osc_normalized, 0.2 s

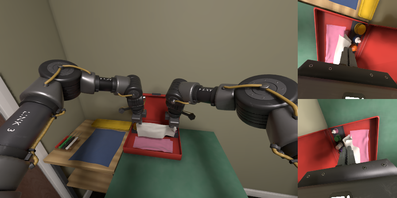R 669 2 178, 35 2 -94, -93 -7 -35, 3. L 657 193 179, 35 2 -94, 93 7 35, 2. Base. Camera 140 21 610, 87 20 -45, 22 -98 0

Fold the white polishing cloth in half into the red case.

[0.173, 0.071, -0.042, 0.000, -0.051, 0.001, 0.89, 0.174, 0.073, -0.047, 0.000, -0.051, -0.007, 1.00, 0.000, 0.000, 0.000]
